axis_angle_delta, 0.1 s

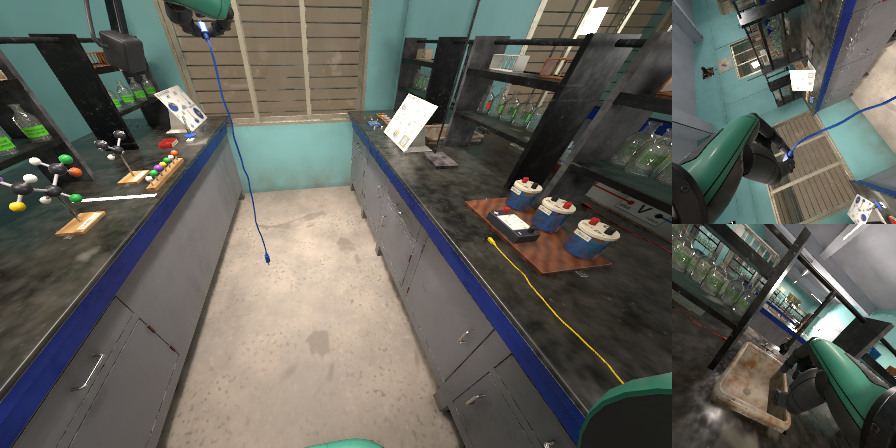R 42 -736 287, 0 -52 -85, -1 -85 52, 16, tips 15 25 125, 15 68 126, 7 44 74, -10 41 66, -22 40 59. L 586 128 571, 88 32 -34, -34 94 0, 1, tips 15 -35 124, 16 -58 125, 7 -45 64, -10 -42 57, -22 -42 52. Base. Head -8 38. Camera 96 -12 559, 77 -11 -63, -14 -99 0

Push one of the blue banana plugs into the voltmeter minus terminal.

right position: 0.0 0.0 0.0; gripper: 1.7; thumb: 0.0 0.0 0.0; index: 0.0 0.0 0.0; middle: 0.0 0.0 0.0; ring: 0.0 0.0 0.0; little: 0.0 0.0 -0.1
left position: 0.0 0.0 0.0; gripper: 0.0; thumb: 0.1 -0.7 -0.2; index: 0.1 0.7 -0.2; middle: 0.0 0.0 -0.1; ring: 0.0 0.0 0.0; little: 0.1 0.0 0.0
base: 0.3 0.1 0.0
